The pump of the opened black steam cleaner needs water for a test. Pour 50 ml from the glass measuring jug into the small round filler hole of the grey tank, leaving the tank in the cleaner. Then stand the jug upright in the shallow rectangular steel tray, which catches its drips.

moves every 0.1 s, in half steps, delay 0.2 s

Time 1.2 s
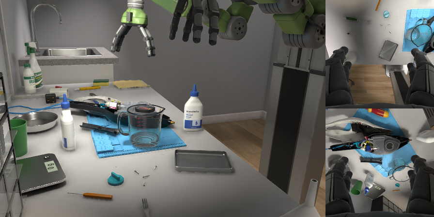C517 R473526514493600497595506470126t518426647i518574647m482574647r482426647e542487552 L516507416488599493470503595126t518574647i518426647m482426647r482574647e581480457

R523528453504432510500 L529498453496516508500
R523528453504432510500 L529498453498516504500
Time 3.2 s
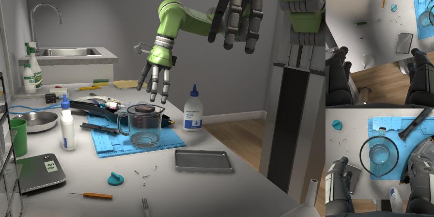C517 R491554470475596490464500593126t518426647i518574647m482574647r482426647e556496536 L531507389482598500498500600126t518574647i518426647m482426647r482574647e588479442

hold
hold
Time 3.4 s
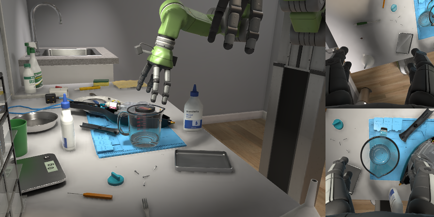C517 R491554470474596490463500593126t518426647i518574647m482574647r482426647e557497536 L531507389482598500498500600126t518574647i518426647m482426647r482574647e588479442

hold
R502498506 L502496506
hold
R502498506
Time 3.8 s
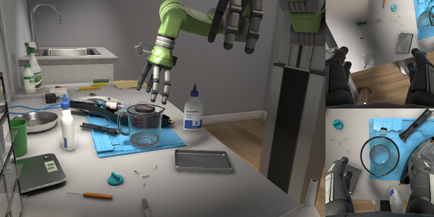C517 R491554470474596490463500593126t518426647i518574647m482574647r482426647e557497536 L531507389482598500498500600126t518574647i518426647m482426647r482574647e588479442

L502498506
hold
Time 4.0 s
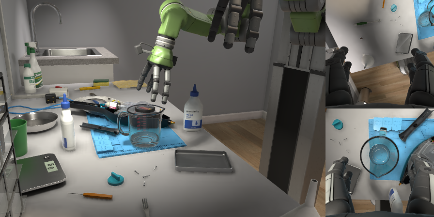C517 R491554470474596490463500593126t518426647i518574647m482574647r482426647e557497536 L531507390482598500498500600126t518574647i518426647m482426647r482574647e588479442

L502498504
R500502502t500505500i500496500m500496500r500504500
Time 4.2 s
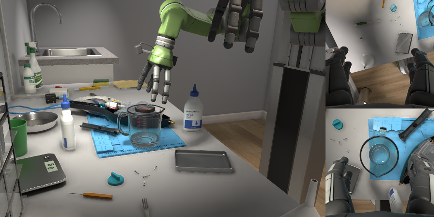C517 R491554470474596490463500593126t518426647i518574647m482574647r482426647e557497537 L531507390482598500498500600126t518574647i518426647m482426647r482574647e588479442

R498508502t500508503i500489504m500489504r500511504
R496520500t500501500i500499500m500499500r500501500
